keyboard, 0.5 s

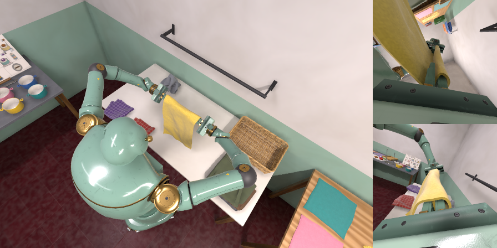R 86 876 575, -77 0 64, 52 -59 62, 4. L -39 878 676, 78 0 -63, 52 -57 64, 3. Base. Camera 1288, 5 86 51, 100 -6 0

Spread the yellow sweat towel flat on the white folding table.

L> x3 B 47 27 0.0
